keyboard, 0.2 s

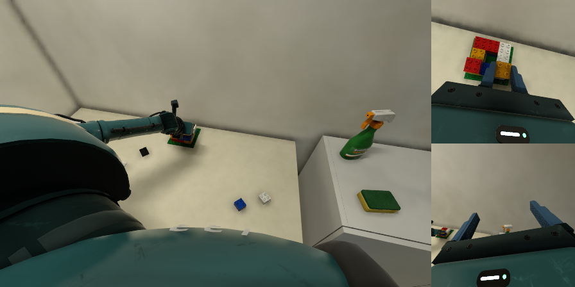R 431 20 150, 10 7 99, 95 -30 -8, 110. L -128 576 602, 15 75 64, 97 0 -23, 30. Base. Head 33 48. Camera 1400, 0 74 67, 100 0 0

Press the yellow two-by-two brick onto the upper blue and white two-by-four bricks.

L> a1 f6 x29
